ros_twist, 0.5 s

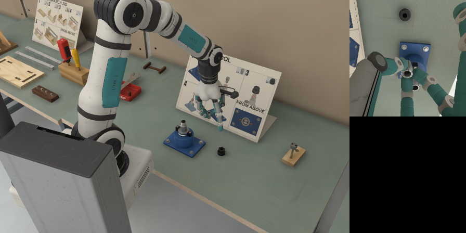R 473 -189 1017, 0 -1 -100, -44 90 -1, 12, tips 0 -14 145, 89 -28 145, 8 11 146, -9 11 146, -89 -29 145. Base. Camera -502 -493 1864, 70 32 -64, 38 -92 -5

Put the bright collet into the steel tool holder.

twist: {linear: {x: 0.000, y: 0.183, z: -0.026}, angular: {x: -0.01, y: 0.00, z: 0.76}}
gripper: {position: 0.000}
thumb: {thumb_x: 0.000, thumb_y: 0.000, thumb_z: 0.000}
index: {index_x: 0.000, index_y: 0.000, index_z: 0.000}
middle: {middle_x: 0.000, middle_y: 0.000, middle_z: 0.000}
ring: {ring_x: 0.000, ring_y: 0.000, ring_z: 0.000}
little: {little_x: 0.000, little_y: 0.000, little_z: 0.000}
cmd_vel: {linear: {x: 0.000, y: 0.000}, angular: {z: 0.000}}
